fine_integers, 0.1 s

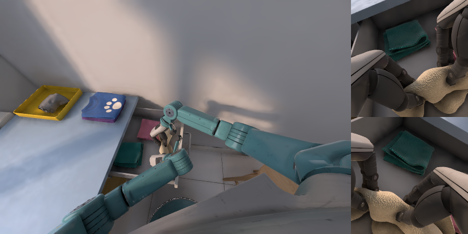R 458 -51 624, -38 -8 -92, 40 88 -24, 6, tips 16 31 126, 22 51 126, 4 52 126. L 389 -32 618, 28 -23 -93, -25 -96 16, 6, tips 16 -30 126, 23 -50 126, 5 -51 127. Base. Head -20 54. Camera 181 -25 1247, 55 -20 -81, -34 -94 0
45788,-5085,62436,-6453,-26987,2399,571,1597,3102,12571,2193,5137,12598,369,5208,12622,38923,-3177,61783,28902,-3293,4619,564,1551,-2985,12574,2266,-4996,12559,450,-5102,12652,0,0,0,-3507,9508

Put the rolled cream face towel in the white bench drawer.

45764,-5070,62369,-6450,-26978,2378,0,1597,4202,12171,2093,4738,12398,369,5308,12422,38900,-3189,61726,28902,-3302,4610,0,1614,-4801,12069,2042,-3966,12177,477,-4450,12339,3,0,1,-3502,9505
